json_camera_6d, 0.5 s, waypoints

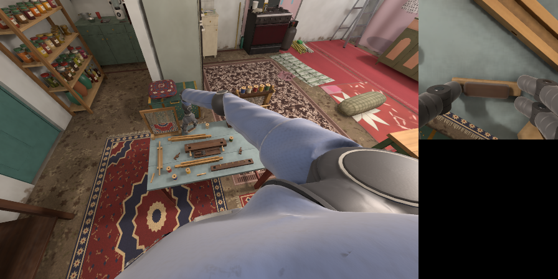R -170 -98 1274, 0 59 81, -75 53 -39, 71, tips 0 -46 177, 15 47 178, -15 47 178. Base. Head -23 53. Camera 998, 0 -59 -81
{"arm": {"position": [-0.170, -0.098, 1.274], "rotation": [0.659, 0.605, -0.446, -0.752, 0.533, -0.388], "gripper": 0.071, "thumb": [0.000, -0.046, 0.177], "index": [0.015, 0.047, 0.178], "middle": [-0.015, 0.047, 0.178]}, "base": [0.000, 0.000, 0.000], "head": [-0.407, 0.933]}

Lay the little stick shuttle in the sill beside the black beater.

{"arm": {"position": [-0.141, -0.084, 1.215], "rotation": [0.590, 0.648, -0.481, -0.807, 0.477, -0.347], "gripper": 0.056, "thumb": [0.000, -0.037, 0.176], "index": [0.015, 0.040, 0.177], "middle": [-0.015, 0.040, 0.177]}, "base": [0.000, 0.000, 0.000], "head": [-0.405, 0.933]}
